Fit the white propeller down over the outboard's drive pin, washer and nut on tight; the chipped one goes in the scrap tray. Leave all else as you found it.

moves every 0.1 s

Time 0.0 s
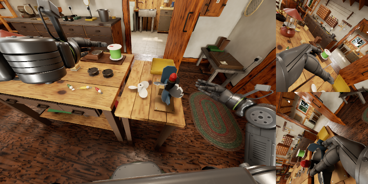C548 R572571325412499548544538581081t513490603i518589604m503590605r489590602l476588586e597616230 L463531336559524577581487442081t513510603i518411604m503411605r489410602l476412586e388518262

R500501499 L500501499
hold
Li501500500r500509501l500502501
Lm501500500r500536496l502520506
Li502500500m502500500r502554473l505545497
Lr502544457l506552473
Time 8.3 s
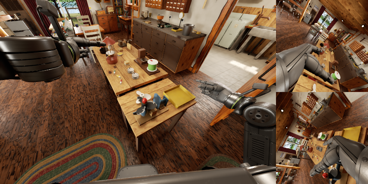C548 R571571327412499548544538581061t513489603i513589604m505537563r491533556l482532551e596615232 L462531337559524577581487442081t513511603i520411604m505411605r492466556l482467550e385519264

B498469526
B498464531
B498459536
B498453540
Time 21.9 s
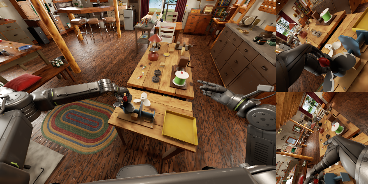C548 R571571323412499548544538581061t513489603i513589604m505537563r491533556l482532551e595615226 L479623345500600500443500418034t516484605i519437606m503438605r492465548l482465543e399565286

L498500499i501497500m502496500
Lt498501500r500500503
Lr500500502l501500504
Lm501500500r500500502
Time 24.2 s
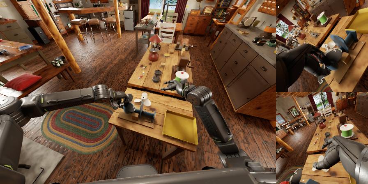C548 R539598350421551534546511588035t513507605i513572605m505537562r492533555l482533550e595613257 L478622335501600501439501421036t513489605i520436605m505445603r492467555l482467550e396566284

R461532531500495481500 L511504524m502481503
R462528526500496482500 L496502522m501488501
R467522517500496483500 L483500515m500499500
R478513508500497488500 L478498511m499505500
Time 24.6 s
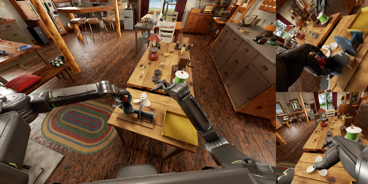C549 R526609357432567530542503591035t513507604i513572605m505537562r492533555l482533550e585614266 L478623341500600499438499421048t513489605i520432605m507426606r492467555l482467550e397565284

L477498509m499506499
L477499504m499505499
R499501500 L476500496i498506500m499504499
L480500485i498509500m500501500
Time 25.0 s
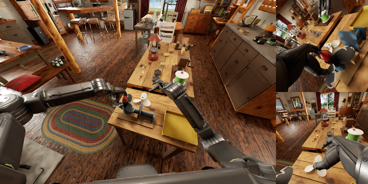C549 R524611359435571529541500591035t513507604i513572605m505537562r492533555l482533550e583613269 L471623344500600500438500422049t513489605i521424605m505432605r492467555l482467550e394565282

L487500476i498512500e493499493
L499500472i500514500e498499498
L512500472i501514499
L522500478i502508499
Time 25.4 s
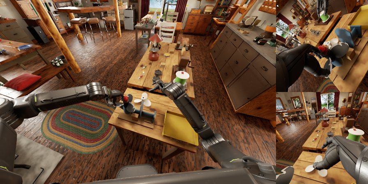C549 R525611359435571529541500591035t513507604i513572605m505537562r492533555l482533550e585613268 L470623338500600500439500421043t513489605i518436605m506432605r492467555l482467550e392564278

L527501486i502502500
L529501494i502496501m502494501
L529502504i501493501m502487502
L524503515m502481503
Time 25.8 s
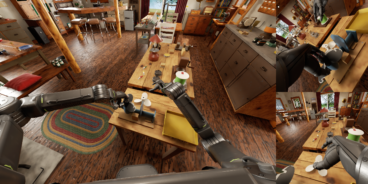C548 R525610360435571529541500591035t513507604i513572605m505537562r492533555l482533550e585614270 L478622335501600501439501421036t513489605i520436605m505446603r492467555l482467550e396566283

L512504524m503479503
L496503523m502485501
L483500516m500498500
L477499511m499505500
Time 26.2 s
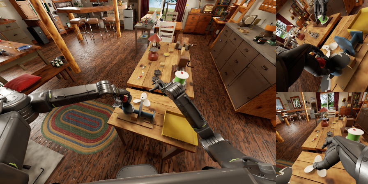C549 R524611359435571529541500591035t513507604i513572605m505537562r492533555l482533550e583613268 L478623341500600499438499421048t513489605i520433605m507425606r492467555l482467550e397566284

L477498509m498507500
L476499504
L476500496i498506500m499504500
L480500485i498509500e490495492
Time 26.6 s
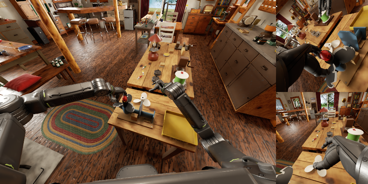C549 R524611359435571529541500591035t513507604i513572605m505537562r492533555l482533550e583613269 L471623344500600500438500421049t513489605i521424605m505432606r492467555l482467550e394565281

L488500476i499512500e492498493
L500500472i500514500e498500498
L512500472
L522500477i503505499m500499499
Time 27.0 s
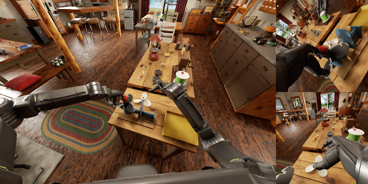C549 R525610359435571529541500591035t513507604i513572605m505537562r492533555l482533550e585613269 L470623337501600500439500421041t513489605i518438605m504434606r492467555l482467550e392564278

L526501485
L529502495i501496500
L529503504i500495501m503487503
L523504516i500495501m503481504
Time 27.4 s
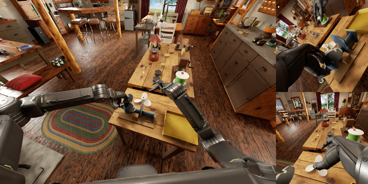C548 R525610360435571529541500591035t513507604i513572605m505537562r492533555l482533550e585614270 L478622335501600501439501421036t513489605i520435605m505446602r492467555l482467550e396566283

L512504524m503478503
L496503523m502485501
L485500515m500497500
L485499506m498505500
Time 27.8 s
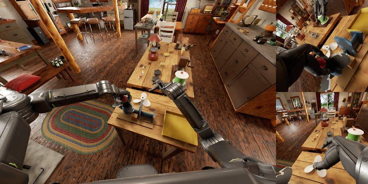C549 R524611359435571529541500591035t513507604i513572605m505537562r492533555l482533550e583613268 L478623341500600499438499421048t513489605i520433606m507424606r492467555l482467550e397566284

Lm498508500
L497499500
Lm500506499
Lm500506499
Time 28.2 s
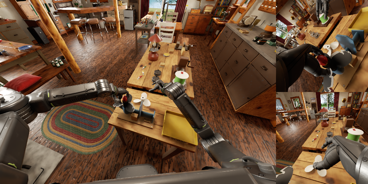C549 R524611359435571529541500591035t513507604i513572605m505537562r492533555l482533550e583613269 L477623342500600500438500422047t513489605i520431606m505429606r492467555l482467550e397566284

Li499502500m500506499
Li499503499
Lm499506499
R497500497
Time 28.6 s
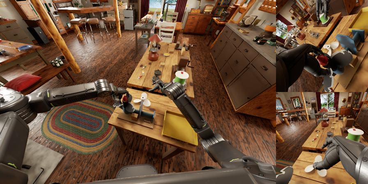C549 R524611359435571529541500591035t513507604i513572605m505537562r492533555l482533550e583613269 L477623342500600500438500422046t513489605i520431605m505430606r492467555l482467550e397566284

R497500496 Li499504500m500507499
Lm500507498
hold
Li498504500m500507498
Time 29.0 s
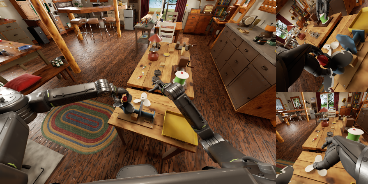C549 R524611358435571529541500591035t513507604i513572605m505537562r492533555l482533550e583614268 L477623342500600500438500422046t513489605i520431605m505431605r492467555l482467550e397566284

hold
Li498505500m500508499
L496500498
L490500502
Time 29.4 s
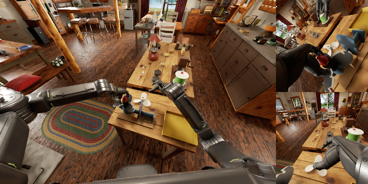C549 R524611358435571529541500591035t513507604i513572605m505537562r492533555l482533550e583614268 L477623342500600500438500422045t513489605i519431606m505432605r492467555l482467550e397566284

L483500504i499505499
L477500500
R497499498 L475500493i499508499e492495494
L480500483i500511499m500497500
